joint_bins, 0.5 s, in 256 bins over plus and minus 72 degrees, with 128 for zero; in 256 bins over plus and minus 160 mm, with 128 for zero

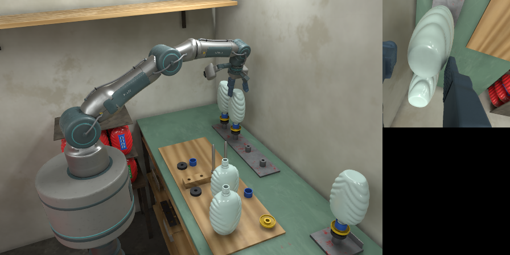R joints -11 58 41 16 78 -83, 762 208 290, -1 28 -96, -100 -1 1, 75. Torso joints 249. Base. Camera 103 -1009 867, 29 82 -49, 93 -36 -5

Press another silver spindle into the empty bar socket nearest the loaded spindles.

128 125 130 128 129 128 213 128 128 128 128
